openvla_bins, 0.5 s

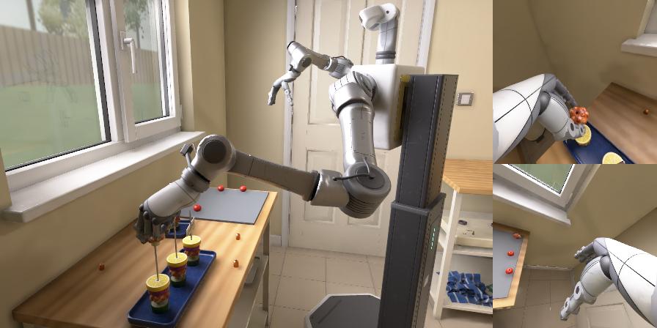R 166 -298 1541, 1 97 26, -73 -17 67, 104, tips 9 -10 133, 25 112 135, 7 113 135, -11 113 131. L -208 157 706, -31 81 50, 65 -20 73, 25, tips 13 -19 134, 16 -73 135, 7 -48 68, -11 -46 60. Base. Camera 536, -1 -97 -26

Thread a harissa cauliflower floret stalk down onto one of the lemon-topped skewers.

128 128 128 128 128 128 255 128 128 128 128 128 128 128 128 128 128 128 128 128 184 143 128 128 128 25 128 128 128 128 128 128 128 128 128 128 128 128 128 128 128
